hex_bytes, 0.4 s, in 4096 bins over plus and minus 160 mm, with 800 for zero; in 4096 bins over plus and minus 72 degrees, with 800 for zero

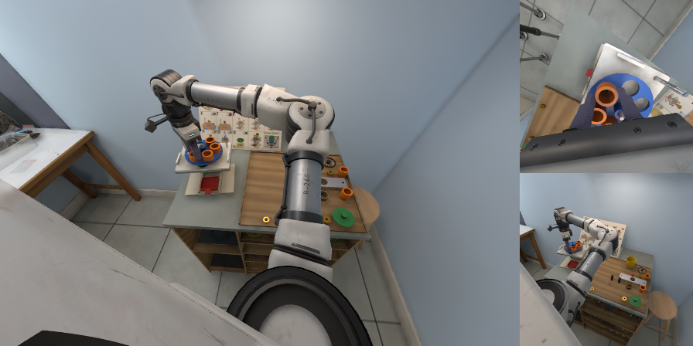R -233 404 463, 0 100 1, -66 -1 75, 43. Base. Camera 1398, 0 74 67, 100 0 0

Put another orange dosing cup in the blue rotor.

65862C67D8048048629C5800800800
